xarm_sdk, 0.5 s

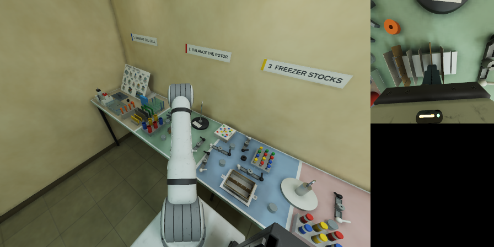R 484 -474 825, 0 0 -100, -100 -2 0, 0. Base. Camera -22 86 1580, 48 -57 -67, -76 -64 0
arm.set_servo_cartesian([483.6, -474.3, 824.7, -180.0, 0.0, -88.8])
arm.set_gripper_position(4)
base.move(0.0, 0.0, 0.0)

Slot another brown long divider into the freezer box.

arm.set_servo_cartesian([456.1, -469.8, 901.9, -179.9, -0.1, -83.7])
arm.set_gripper_position(0)
